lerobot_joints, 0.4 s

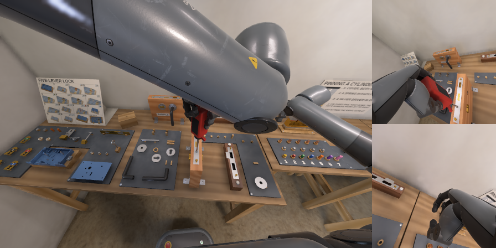R joints 12 78 -14 98 54 -61 44, 588 -525 163, 0 0 -100, 92 -39 0, 8, tips 18 29 108, 25 63 109, 6 44 75, -13 40 66. L joints 146 36 -97 121 114 -85 137, 399 -69 356, -1 0 -100, -81 -59 1, 35, tips 16 -20 123, 26 -72 125, 6 -72 125, -14 -43 56. Torso joints 705. Base. Camera 131 -6 613, 70 -5 -71, -7 -100 0
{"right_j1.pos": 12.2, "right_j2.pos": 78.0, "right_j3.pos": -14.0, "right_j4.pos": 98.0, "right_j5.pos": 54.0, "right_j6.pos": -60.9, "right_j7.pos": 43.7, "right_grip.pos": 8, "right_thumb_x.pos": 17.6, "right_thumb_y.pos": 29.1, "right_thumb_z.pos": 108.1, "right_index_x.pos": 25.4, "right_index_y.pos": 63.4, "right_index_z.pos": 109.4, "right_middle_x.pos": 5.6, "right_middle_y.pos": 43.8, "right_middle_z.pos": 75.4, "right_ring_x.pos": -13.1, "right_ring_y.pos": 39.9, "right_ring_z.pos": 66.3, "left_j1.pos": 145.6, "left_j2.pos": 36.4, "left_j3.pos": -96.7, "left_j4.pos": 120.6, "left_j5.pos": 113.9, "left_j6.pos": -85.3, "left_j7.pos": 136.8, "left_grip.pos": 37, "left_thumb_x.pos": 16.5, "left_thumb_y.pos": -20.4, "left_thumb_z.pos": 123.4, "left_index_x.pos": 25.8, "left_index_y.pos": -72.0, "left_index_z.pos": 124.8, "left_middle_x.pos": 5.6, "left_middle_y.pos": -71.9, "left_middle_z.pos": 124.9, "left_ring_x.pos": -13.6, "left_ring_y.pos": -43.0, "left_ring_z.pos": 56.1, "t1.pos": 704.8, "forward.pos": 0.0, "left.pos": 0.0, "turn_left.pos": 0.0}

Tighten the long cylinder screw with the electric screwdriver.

{"right_j1.pos": 12.7, "right_j2.pos": 77.7, "right_j3.pos": -14.4, "right_j4.pos": 97.6, "right_j5.pos": 53.9, "right_j6.pos": -61.0, "right_j7.pos": 43.5, "right_grip.pos": 9, "right_thumb_x.pos": 17.7, "right_thumb_y.pos": 29.2, "right_thumb_z.pos": 108.1, "right_index_x.pos": 25.5, "right_index_y.pos": 63.5, "right_index_z.pos": 109.4, "right_middle_x.pos": 5.6, "right_middle_y.pos": 43.7, "right_middle_z.pos": 75.6, "right_ring_x.pos": -13.3, "right_ring_y.pos": 40.0, "right_ring_z.pos": 65.7, "left_j1.pos": 144.8, "left_j2.pos": 35.9, "left_j3.pos": -97.3, "left_j4.pos": 121.3, "left_j5.pos": 112.6, "left_j6.pos": -84.3, "left_j7.pos": 137.3, "left_grip.pos": 21, "left_thumb_x.pos": 22.6, "left_thumb_y.pos": -68.2, "left_thumb_z.pos": 101.5, "left_index_x.pos": 23.9, "left_index_y.pos": -46.9, "left_index_z.pos": 116.4, "left_middle_x.pos": 5.6, "left_middle_y.pos": -48.9, "left_middle_z.pos": 115.8, "left_ring_x.pos": -13.5, "left_ring_y.pos": -43.0, "left_ring_z.pos": 56.0, "t1.pos": 704.7, "forward.pos": 0.0, "left.pos": 0.0, "turn_left.pos": 0.0}
